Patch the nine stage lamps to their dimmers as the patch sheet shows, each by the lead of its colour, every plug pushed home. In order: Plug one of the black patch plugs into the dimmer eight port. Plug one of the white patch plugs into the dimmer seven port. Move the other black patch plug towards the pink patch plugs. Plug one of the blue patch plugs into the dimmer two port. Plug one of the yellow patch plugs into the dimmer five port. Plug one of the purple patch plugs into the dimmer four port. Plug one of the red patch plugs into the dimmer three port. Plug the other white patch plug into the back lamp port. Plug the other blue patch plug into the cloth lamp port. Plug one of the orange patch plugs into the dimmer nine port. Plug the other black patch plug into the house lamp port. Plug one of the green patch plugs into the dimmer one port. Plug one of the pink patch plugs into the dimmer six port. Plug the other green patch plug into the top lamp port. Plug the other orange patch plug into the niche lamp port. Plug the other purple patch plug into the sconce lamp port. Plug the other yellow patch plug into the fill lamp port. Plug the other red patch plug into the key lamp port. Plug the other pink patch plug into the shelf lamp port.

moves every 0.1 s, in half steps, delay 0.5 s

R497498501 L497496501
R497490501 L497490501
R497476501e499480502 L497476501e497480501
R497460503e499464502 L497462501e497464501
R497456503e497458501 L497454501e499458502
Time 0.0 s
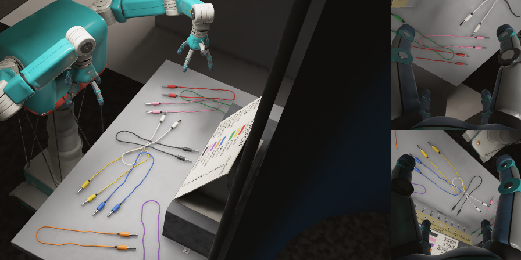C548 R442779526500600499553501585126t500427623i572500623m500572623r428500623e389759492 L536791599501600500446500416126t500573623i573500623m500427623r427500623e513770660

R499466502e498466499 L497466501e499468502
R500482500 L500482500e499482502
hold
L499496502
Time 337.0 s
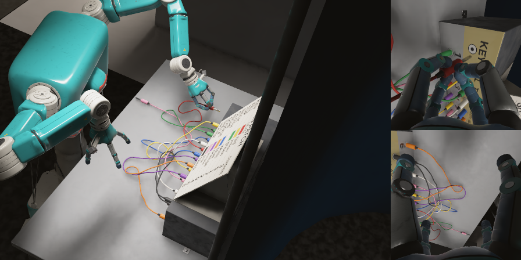C548 R467805487517599497445512582126t500427623i573500623m500573623r427500623e403764443 L561845587565569469575449543009t500506620i516500624m500484624r495500618e508764660

hold
L511496496502500501500
L519496491
L516496487
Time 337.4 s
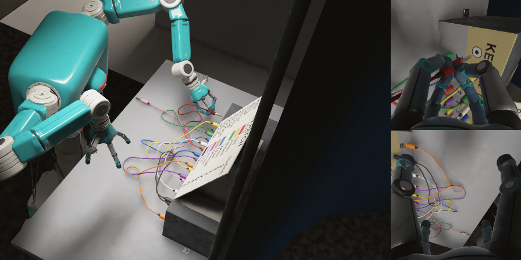C548 R467805487517599497445512582126t500427623i573500623m500573623r427500623e403764443 L561847587565569469574449543009t500506620i516500624m500484624r495500618e509766659

L511496494
L508496497
L506496496
L506496496
L506496496
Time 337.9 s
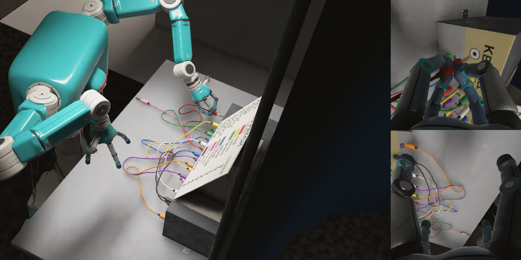C548 R467805487517599497445512582126t500427623i573500623m500573623r427500623e403764443 L564847586565569469575449543009t500506620i516500624m500484624r495500618e509767656

L503496497
hold
hold
hold
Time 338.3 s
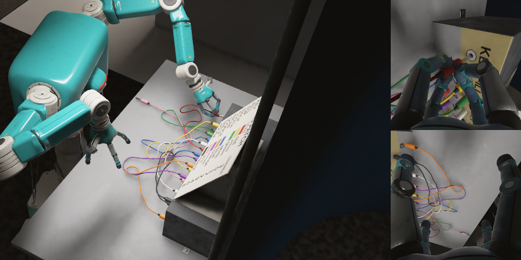C548 R467805487517599497445512582126t500427623i573500623m500573623r427500623e403764443 L566847585565570469575449543009t500506620i517500624m500484624r495500618e509767655

L508496497
L516496494
L521496492
L528494490500500500500
L534496486t500493496
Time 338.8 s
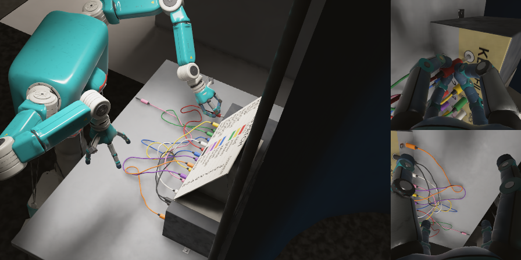C548 R467805487517599497445512582126t500427623i573500623m500573623r427500623e403764443 L567847584565569469575449543009t500506620i517500624m500484624r495500618e509767655

L530496487e500502474
L530496487i476500486m500523486r510500494
L522496490
L517496492m500523487
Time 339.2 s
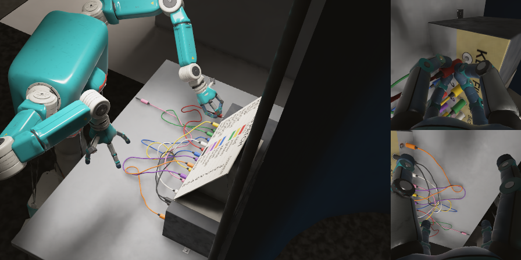C548 R466804487517598497445512582126t500427623i573500623m500573623r427500623e403764443 L569846583565570470575449543009t500506620i517500624m500484624r495500618e509768652

Lt500493495i475500486
Lt500492495i474500486m500524486r511500493
hold
L514496493t500494496i479500490m500519490r509500495
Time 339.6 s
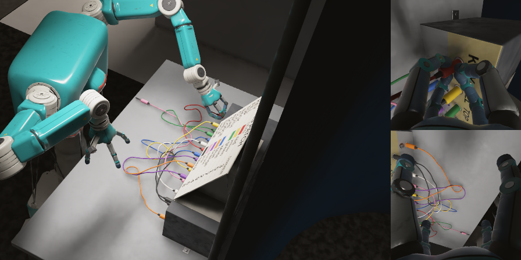C548 R466805487517598497445512582126t500427623i573500623m500573623r427500623e403764443 L573847582564571470575450543008t500506620i517500624m500485623r495500618e509768649

L508496497t500498499i493500497m500507497r503500498
L499496502t500501500i501500500m500499500r499500500
L494492504t500502500i502500500m500498500r498500500
L487486505t500503500i502500500m500498500r497500500
L474470510t500504500i503500500m500497500r496500500
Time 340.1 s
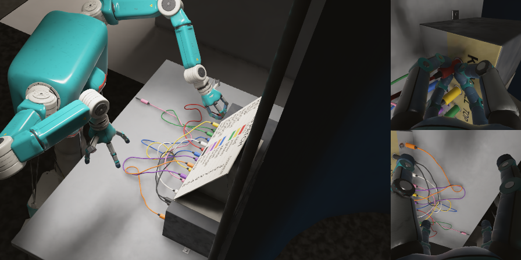C548 R466804487517598497445512582126t500427623i573500623m500573623r427500623e403764443 L573846582564571470575450543008t500506620i518500623m500485623r495500618e509768648

L460456517499500502500t500514502i510500499m500490499r486500503
L443458526502500510500t500514502i508500499m500491499r485500503
L432466532509500519500t500512502i504500499m500494499r487500503
L427476534517500531500t500506501m500498500r492500502
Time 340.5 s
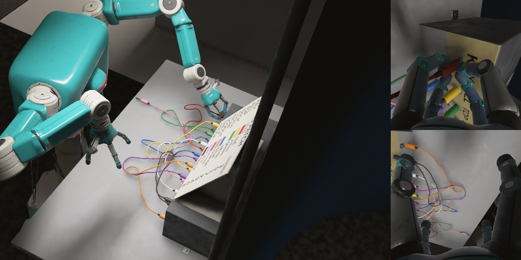C548 R467805487517599497445512582126t500427623i573500623m500573623r427500623e403764443 L572846582565570470575449543014t500509620i521500624m500482624r492500619e509767651

L425484533521500542500t500503501i499500500
L425490533521500546500r497500501
L425496533521500548500
L426502531522500551500
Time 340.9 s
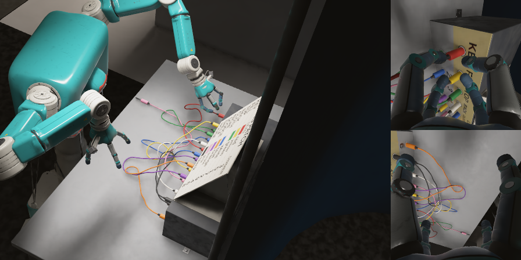C548 R467805487517599497445512582126t500427623i573500623m500573623r427500623e403764443 L559838589558577473579455541037t500524622i528500623m500474623r477500622e505756657

L426506531523500552500e508514508
L426508529522500551500e509516500
L426512529522500551500e513522495
L428516530522502549500
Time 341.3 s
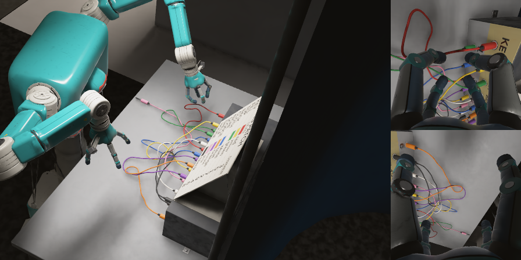C548 R467805487517599497445512582126t500427623i573500623m500573623r427500623e403764443 L542837596529595487591477536040t500526623i527500623m500473623r474500623e501748659

L431520529522502549500
L433526528522500549500
L435532529521500548500e520542480
L439538526520500546500e521550476
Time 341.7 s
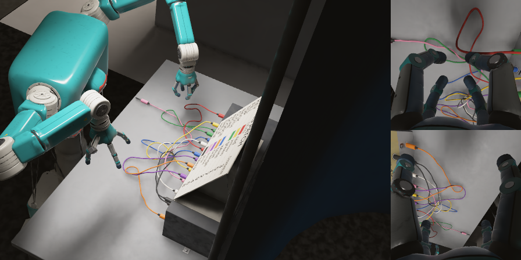C548 R467805487517598497445512582126t500427623i573500623m500573623r427500623e403764443 L526840603492600503594506534040t500526623i527500623m500474623r474500623e503752659

L442544523519500541500e520556478
L455546518513500525500
L469540515506500511500
L483522508
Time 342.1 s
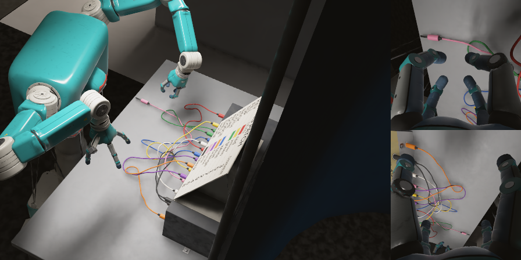C548 R467805487517599497445512582126t500427623i573500623m500573623r427500623e403764443 L513846609462591517588530536040t500526623i527500623m500474623r474500623e507760657

L494506504
hold
hold
L471516511
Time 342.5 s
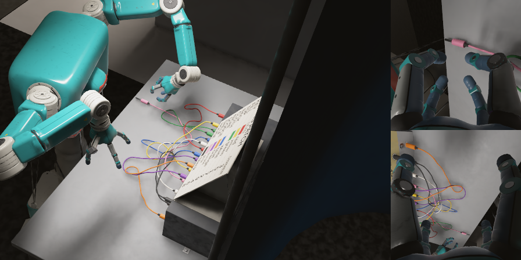C548 R467805487517599497445512582126t500427623i573500623m500573623r427500623e403764443 L503855613444579526581544540040t500526623i527500623m500474623r474500623e510770654

L444536524e502508512
L441552525500502500500e504518506
L456560520e506530501
L471554511e507534494
L486540507
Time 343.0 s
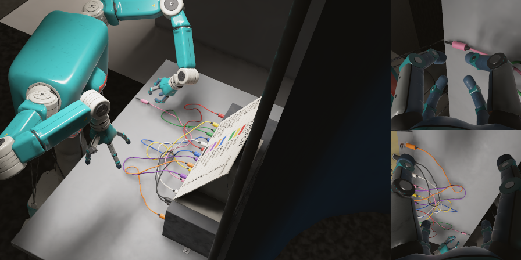C548 R467805487517599497445512582126t500427623i573500623m500573623r427500623e403764443 L502857614445579526581543540040t500526623i527500623m500474623r474500623e510772655

L495520502500500500500
hold
Lt500502500
Lt500503501
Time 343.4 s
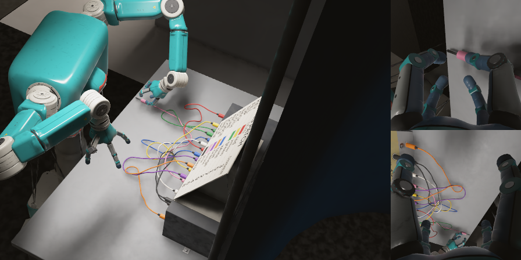C548 R467805487517599497445512582126t500427623i573500623m500573623r427500623e403764443 L491869619445579527581544539040t500526623i527500623m500474623r474500623e511777655

Lt500498501i496500500m500504500r503500500
L497498501t500490501i488500500m500511500r511500500
Lm500511500
Lt500490500i488500500m500512500r512500500
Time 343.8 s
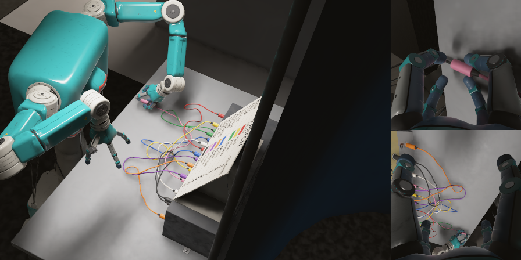C548 R467805487517599497445512582126t500427623i573500623m500573623r427500623e403764443 L490873619445579527581543540038t500525622i527500623m500474623r474500623e512779655

L498496499t500495497i493500496m500507496r508500496
Lt500489493i486500491m500514491r517500490
Lt500484489i482500486m500518486r524500483
Li486500490m500514490r522500486
Li490500494m500510494
Li491500495
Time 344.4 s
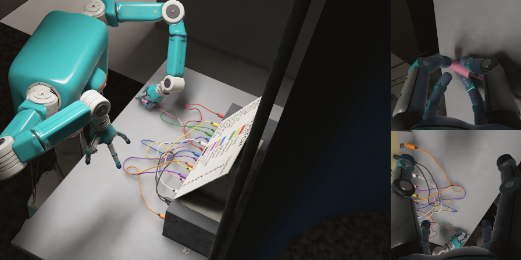C548 R467805487517599497445512582126t500427623i573500623m500573623r427500623e403764443 L490873620444579527581544540018t500517624i515500623m500485623r481500625e512779655

hold
hold
L500472500
L501442498
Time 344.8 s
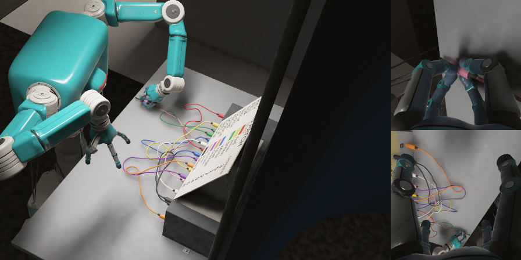C548 R467805487517599497445512582126t500427623i573500623m500573623r427500623e403764443 L490873619444579527581544540009t500516622i506500616m500494616r483500622e512779655

L502416494e487442514
L503410493e484440511
L502438494e489460506
L501476498
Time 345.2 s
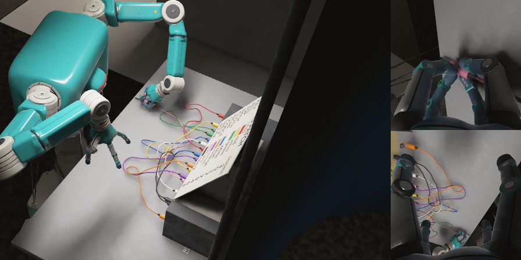C548 R467805487517599497445512582126t500427623i573500623m500573623r427500623e403764443 L490873619444579527581544540009t500516622i506500616m500494617r483500622e512778655

hold
hold
hold
hold
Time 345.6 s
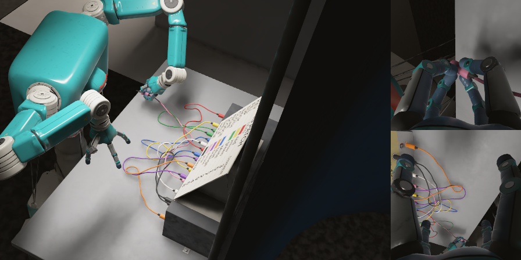C548 R466805487517599497445512582126t500427623i573500623m500573623r427500623e403764443 L491857618445579527581543539009t500516622i506500616m500494617r483500622e509767658

hold
hold
hold
L497498501 B500500497
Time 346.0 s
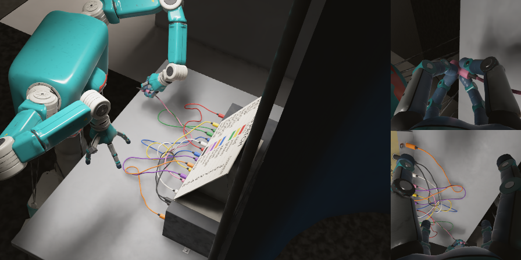C548 R467805487517599497445512582126t500427623i573500623m500573623r427500623e403764443 L491856618444579527581544540009t500516622i506500616m500494617r483500622e509767658

B500500487
B500500471
R496496500 L498496499 B500499457
R494496499 L499496497 B499498446
B499497437
R498498499 B500495430
B500493427
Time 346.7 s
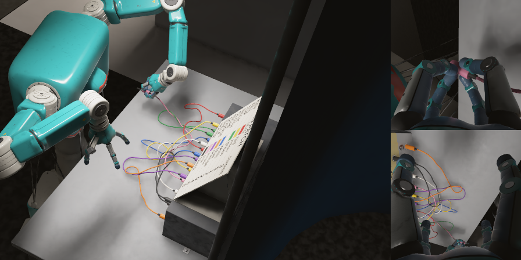C548 R463805485517599497448512584126t500427623i573500623m500573623r427500623e398764444 L492856616445579529582544537009t500516622i506500616m500494617r483500622e512767655

B500491428
B500489432
L498498499 B499487440
B499485451
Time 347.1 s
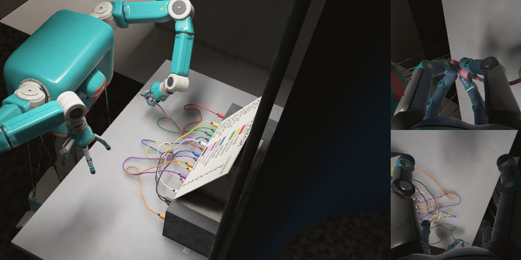C548 R441805479516598493466512593126t500427623i573500623m500573623r427500623e372764450 L497856600452579539588544519009t500516622i506500616m500494617r483500622e523767637

B500483460
R501496498 L500496500 B500481472
hold
R501496503
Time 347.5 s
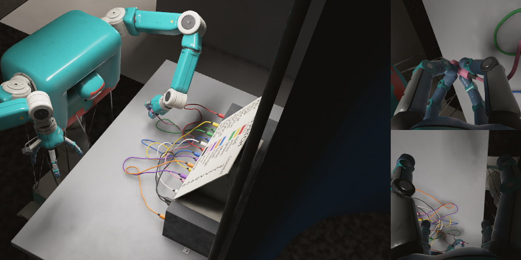C548 R423805477515598491483512598126t500427623i573500623m500573623r427500623e347764462 L499856587460579547590544503009t500516622i506500616m500494617r483500622e531767616

hold
hold
Lr521501487
Lr521501487
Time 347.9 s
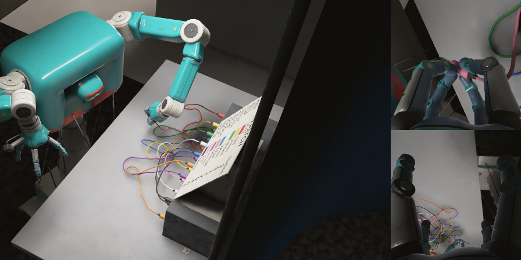C548 R415805477514599490490512599126t500427623i573500623m500573623r427500623e338764468 L499856581464579550590544497009t500516622i506500616m500494617r483500622e533767607

L498496504r521501487
Lr521501487
Lr521501487
Lr521501487
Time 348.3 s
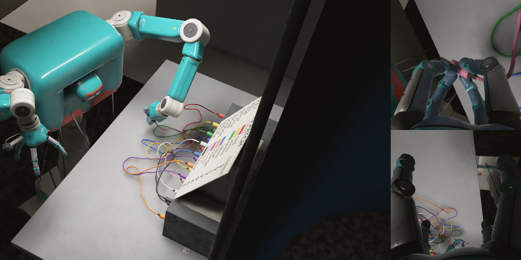C548 R415805477514599490490512599126t500427623i573500623m500573623r427500623e337764469 L498856581464579550590544496009t500516622i506500616m500494617r483500622e533767607

Lr521501487 B500500500
Lr521501487e511520514
Lr521501487e522542525
R504498500 L501500503r521501487e527554533
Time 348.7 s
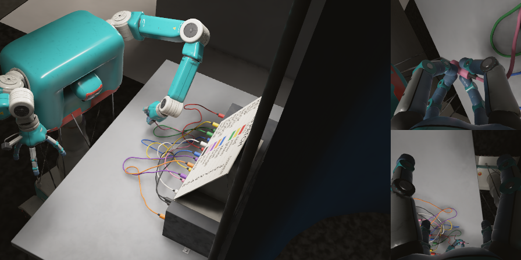C548 R414805477514598489491512599126t500427623i573500623m500573623r427500623e337764469 L498856581464579550590544496009t500516622i506500616m500494617r483500622e533767607

R511500496 L504500502r521501487e524556535
R502498501500498500500 L498498504500498500500r521502487e521560533
R493494506 Lr521502487e516560529
R494496504e500502500 L497496501500500500500r521502487e511564524
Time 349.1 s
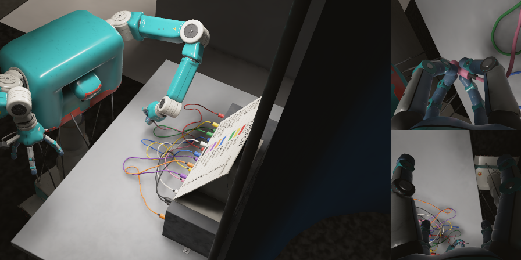C548 R412804478514598489492512599126t500427623i573500623m500573623r427500623e335764471 L497856581465579550590543495009t500516622i506500616m500494617r483500622e535771609

R498498499500502500500e497498501 Lr521502487e508568521
R498498499 Lr521502488e505566519
L497488497r521502488e501556513
L501450483r521502488e498512495
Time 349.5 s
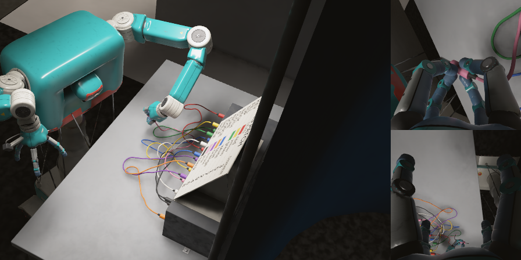C548 R414805477514598490490512599126t500427623i573500623m500573623r427500623e337764469 L498856581464579550590544497009t500516622i506500616m500494617r483500622e540784617

R497496501 L505414467r521502487
L506400455r521502487
L505402448r521502488e489464456
L507410440r521502488e483464445
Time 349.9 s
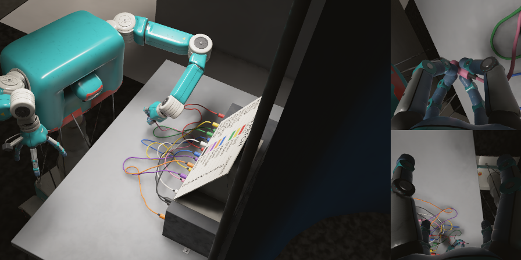C548 R414805477514599490491512599126t500427623i573500623m500573623r427500623e337764469 L498855581464579550590544497009t500516622i506500616m500494617r483500622e541797621

L508418431500498500500r521502488e478466440
L509432428500488500500r521502487e475468441
L508452431500476500500r521502487
L509466443500460500500r521502488
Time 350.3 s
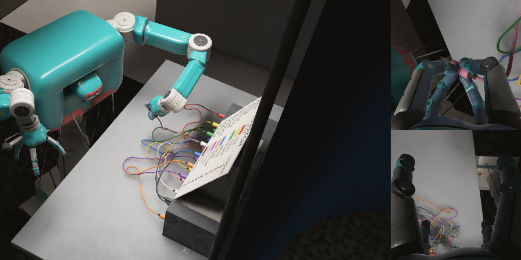C548 R414805477514598489491512599126t500427623i573500623m500573623r427500623e337764469 L499836572464579550590544496009t500516622i506500616m500494617r483500622e540790615

L508474451500448500500r521502488
L507482459502442501500r521502488
L506486461502442501500r521502487
L507490464500442500500r521502487e509492524
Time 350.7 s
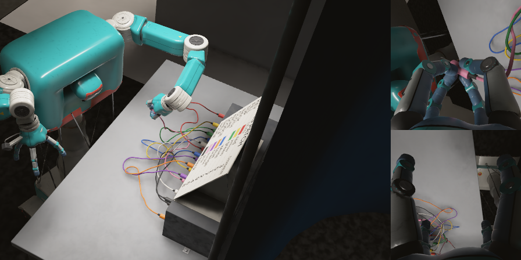C548 R414805477514598490491512599126t500427623i573500623m500573623r427500623e337764469 L501821555458579545590544508009t500516622i506500616m500494617r483500622e535784603

L506492466500442500500r521502488e511488531
L505492467500442500500r521502488
L505492467499442502500r521502488
L505494467499442502500r521502488
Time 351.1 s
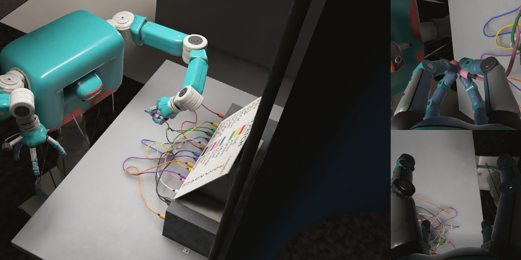C548 R414805477514598489491512599126t500427623i573500623m500573623r427500623e337764469 L502818546443578527580544540009t500516622i506500616m500494617r483500622e535783604

L505498469500442500500r521502488
L504498471500442500500r521502488
L504500471499442502500r521502488e507484534
L502500470499442502500r521502488
